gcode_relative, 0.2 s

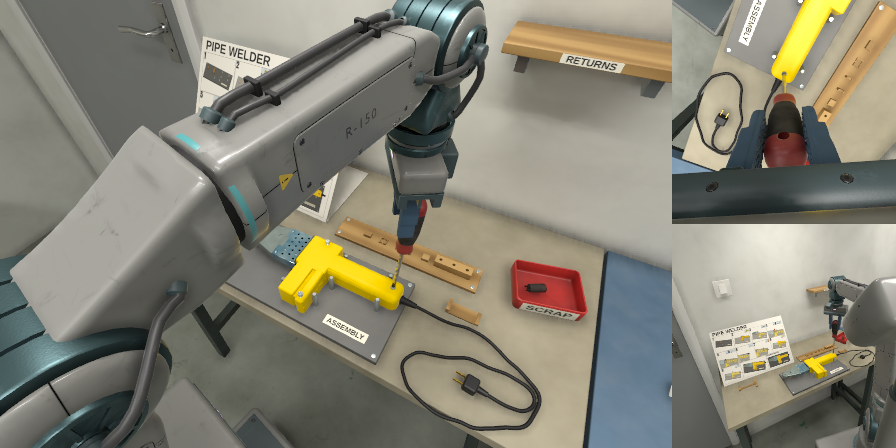R 486 -34 218, 0 1 -100, 72 69 0, 31. Camera 192 -193 567, 49 46 -74, 67 -74 -3

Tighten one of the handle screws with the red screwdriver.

G91 G1 X0.7 Y-0.1 Z0.0 A-0.6 B0.1 C-24.8 S21.6
